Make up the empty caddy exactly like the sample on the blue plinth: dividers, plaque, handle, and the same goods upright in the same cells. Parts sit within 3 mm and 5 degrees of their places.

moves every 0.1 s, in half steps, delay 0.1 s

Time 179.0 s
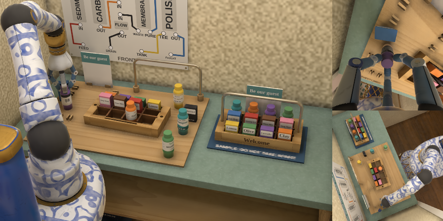C536 R397744632499600501596501473028t500478646i519511646m481511647e393644559

Rt500499500i496498500m505498500
Rt500503499i497498499m504498498
Rt500510496i490494494m511493494
Rt500516493i483490490m518490489
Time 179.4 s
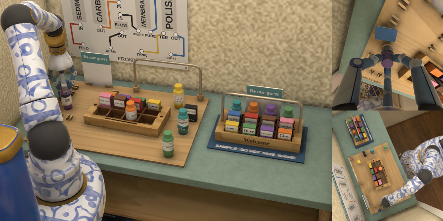C536 R397743632499600501596501473025t500478647i517510647m483510647e393644559

Rt500516492i481489488m520489488
hold
hold
R500482500
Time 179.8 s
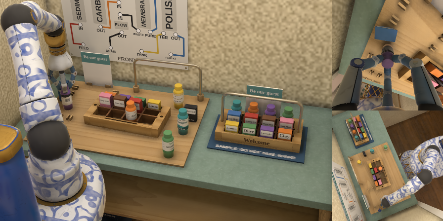C536 R397744632499600501596501473021t500481646i516510646m484509646e393644559

R500462500
R503436497500496500500
R509418495500492500500
R520408489498482501500
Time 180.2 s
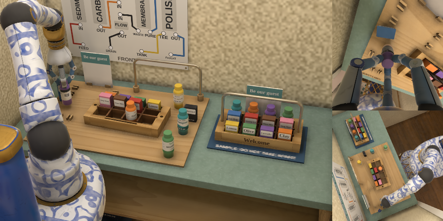C536 R397736631499600501597501475021t500481646i516510646m484509646e394641556

R532410482498472501500
R547426475500458500500
R559450468499448498500
R565472466499444498500
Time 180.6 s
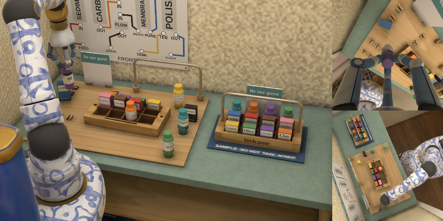C536 R404717627499600502600501496021t500481646i516510646m484509646e400633548

R565488466498442501500
R565496466498444501500
R565498466500444500500
R565500466499444498500
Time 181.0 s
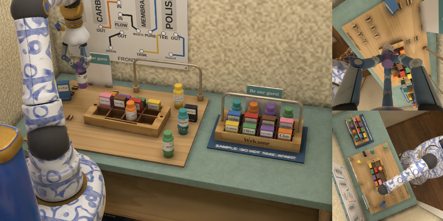C536 R418713620499600501592501539021t500481646i516510646m484509646e408628542

R565500466499442498500
R563504467500442500500
R564510464500442500500
R562526465500446500500
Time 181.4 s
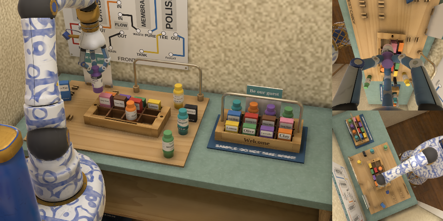C536 R433714612499600501566500575021t500481646i516510646m484509646e415625537

R556542470500452500500
R541554477500464500500
R524558486499478498500e504510520
R511548494499490498500
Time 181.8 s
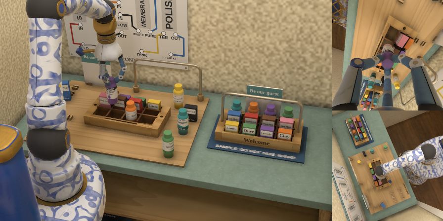C536 R445722606498600501536500593021t500481646i516510646m484509646e420625537

R502530499
R500514500502500499500
hold
hold
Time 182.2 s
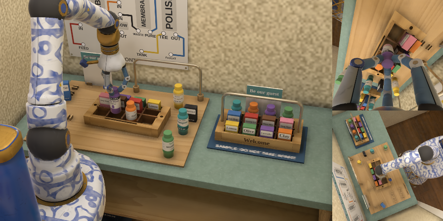C536 R446730605499600501532500595021t500481646i516510646m484509646e420627540

hold
hold
R499512498
R499526498499500498500
R499538498
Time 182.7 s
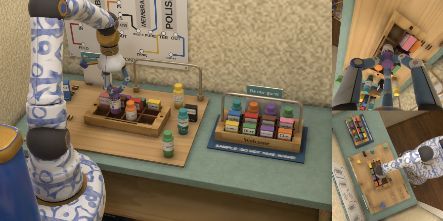C536 R446731605499600501532499595021t500481646i516510646m484509646e420627541

R500542500
R502536499
R502526499
R499514498
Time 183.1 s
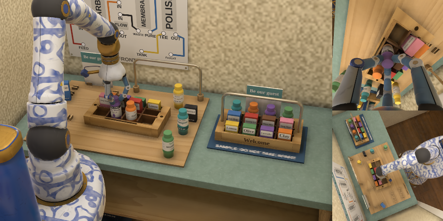C536 R446740605500600500532500595021t500481646i516510646m484509646e420629545

hold
Rm519488488
hold
Rt500511495i486491493m514491492
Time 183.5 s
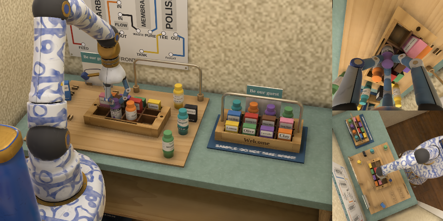C536 R446742605500600500532500595021t500481646i516510646m484509646e420630546

Rt500504499i495497498m505497498
Rt500499500i501500500m500501500
Ri501501500m499501500
Rt500498500i501501500m499501500
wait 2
Rt500500499
hold
Rt500501500
hold
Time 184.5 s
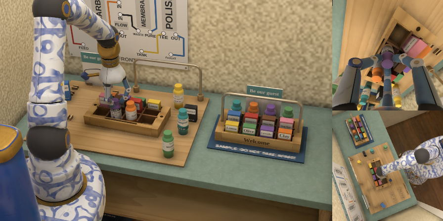C536 R446742605500600500532500595027t500478646i518511646m482511647e420630546

R500496500t500499500i502501499m499501499
R501480502m499501500
R498464504500496500500
R475460520498472501500t500499500i501500500m498501500
R450466537498446501500i501500501m498501500
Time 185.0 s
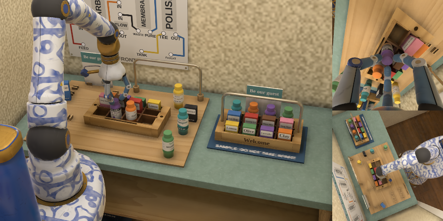C536 R446738605500600500531500595029t500477646i520512645m481511646e420629544

R438482550500432500500t500499501i501500501
R433494554501426502500t500499501
R431500555501424502500i501500500
R431504555501422502500t500499500m499500500
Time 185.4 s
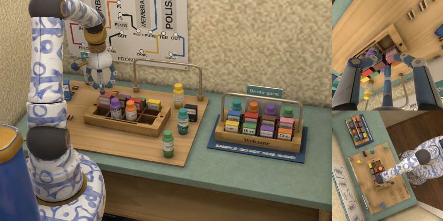C536 R433733615500600500483500598032t500476647i521512646m479512646e418630547

R431504555501424502500
R430504554501424502500
R430504554501424502500
R431504555501424502500
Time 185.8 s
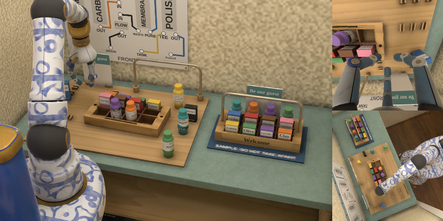C536 R418733627500600500430500572034t500475647i521512646m478512646e416636555

R431504555503424500500
R436506551503428500500
R440510546501434502500
R449516541501442502500
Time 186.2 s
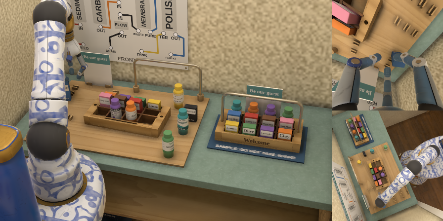C536 R403734639500600500402500522034t500475647i522512646m478512646e414645564

R464520529503460500500
R480520514503480500500
R494512505501492502500
R498504501
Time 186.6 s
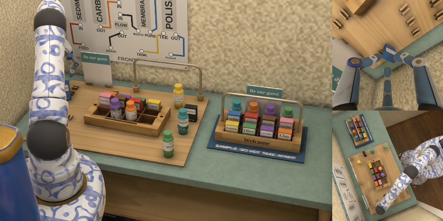C536 R394738646500600500400500490034t500475647i522512646m478512646e411653570

R500500500
hold
hold
hold
R502516499502500499500
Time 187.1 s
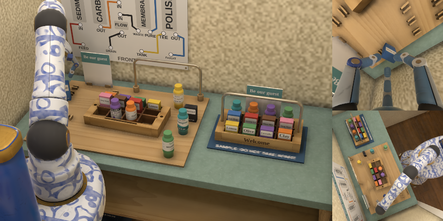C536 R394739646499600500401499489034t500475647i522512646m478512646e411653570

R503532497
R503534500e492508506
R503530500
R499516498
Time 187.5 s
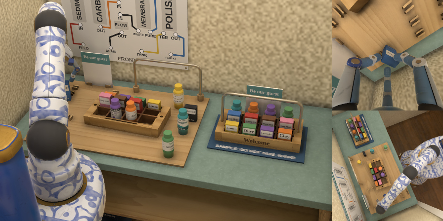C536 R395744646500600501401500489034t500475647i522512646m478512646e411654571

R499504498
R500500500
hold
Rt500503500i498499500m502499500
Rt500505500i497498500m504498500
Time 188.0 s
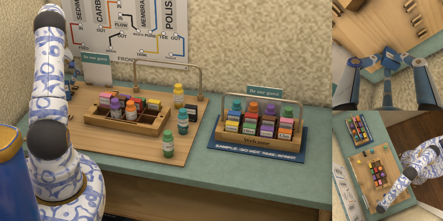C536 R394747646500600501401500489034t500475647i522512646m478512646e410655572

Rt500505500i497498500
Rt500505500i496498500m504498500
Rt500505500i499500500m500501500
Rt500503498i496498498m504498498
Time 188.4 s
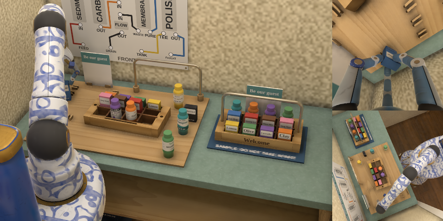C536 R394747646500600501401500489026t500480647i519511646m481511647e410655572

Rt500509495i488493494m513492493
Rt500513493i481489489m521488488
Rt500514493i479489488m521488488
Ri480490489
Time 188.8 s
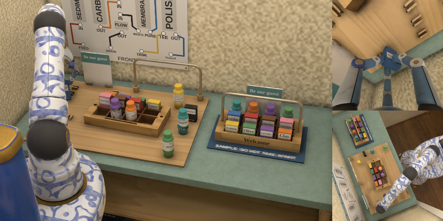C536 R394747646500600501401500489021t500483645i518509645m483509645e410655572

hold
Ri480491489m520490489
hold
R500496500
R500480500
R502460499
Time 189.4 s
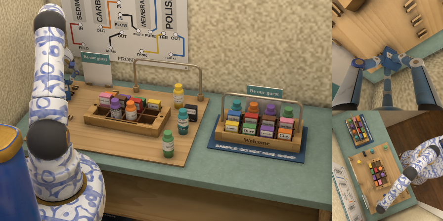C536 R394746646500600501401500489020t500483645i517509645m483509645e410655571

R515438493500502500500
R531422485500506500500
R555426473500508500500
R578440463499510498500
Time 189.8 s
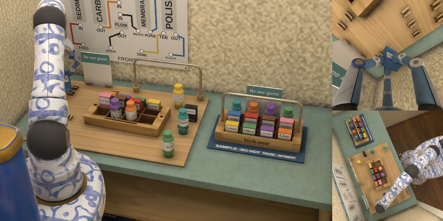C536 R398734645500600502400500491020t500483645i517509645m483509645e412648567

R589460457497512500500
R593474453498514501500
R596482453500516500500
R594486455499514498500
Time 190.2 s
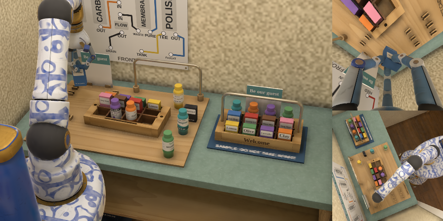C536 R416724635500600502400500501020t500483645i517509645m483509645e420638557

R596488453497514500500i479492489m521491489
R596490453498514501500
R596490453500514500500
R596490453499514498500
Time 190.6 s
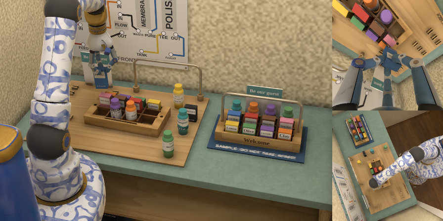C536 R438722625500600502401499512020t500484645i517509645m483509646e428632548

R593490453497514500500
R593490453498514501500
R593492453500514500500
R589496457499512498500
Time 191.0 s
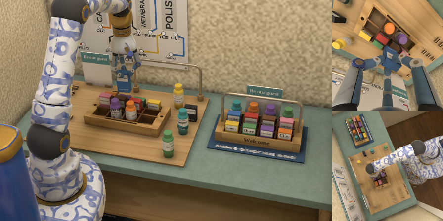C536 R459719615499600501403499522020t500484645i517509645m483509646e434630542

R581502463499512498500
R569510468500510500500
R545516476500506500500
R521520488499504498500
